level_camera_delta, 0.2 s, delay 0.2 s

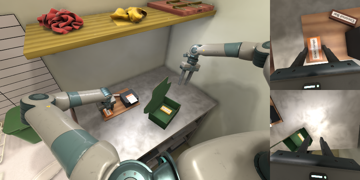R 362 629 708, -17 97 -19, 97 20 13, 44. L -229 782 564, -15 96 23, 84 0 55, 70. Base. Camera 809, -1 70 71, 100 1 0

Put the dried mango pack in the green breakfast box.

R500500500500500500500 L500500500500500500496 B500500500
